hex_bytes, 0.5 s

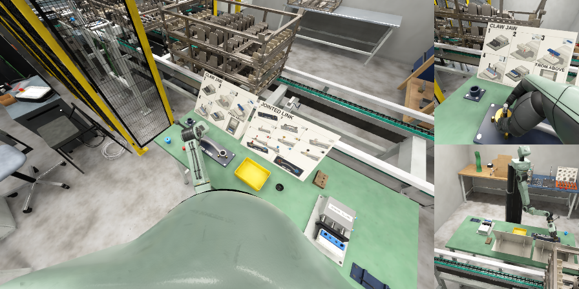R -134 741 613, -35 88 32, 68 0 74, 12, tips 20 34 149, 21 77 151, 8 53 89, -13 49 80. Base. Camera 1674, 0 82 57, 100 0 0

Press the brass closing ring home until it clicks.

7DC800846800800800EA88017F78008008018017F47FD80580080080A800800800
